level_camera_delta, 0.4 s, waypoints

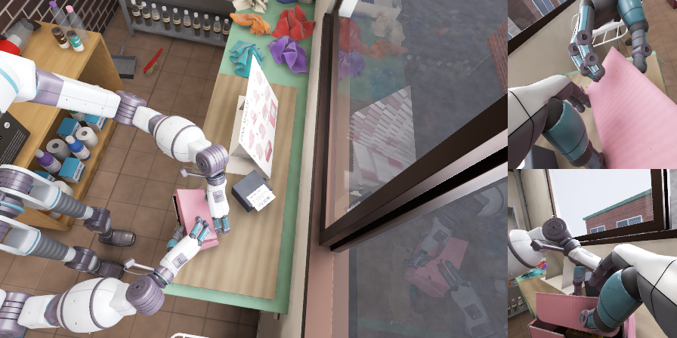R -113 989 253, 5 60 80, 85 -44 29, 50, tips 22 22 153, 30 93 155, 6 93 155. L -33 1063 317, -5 100 -3, -37 1 93, 104, tips 21 4 153, 30 -120 155, 6 -120 154. Base. Camera 1949, 10 90 43, 99 -11 0

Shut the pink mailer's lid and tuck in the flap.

R500517500497500510497t497503500i500500500m500500500 L500500500500500500501t502500500i500500500m500500500 B500500500
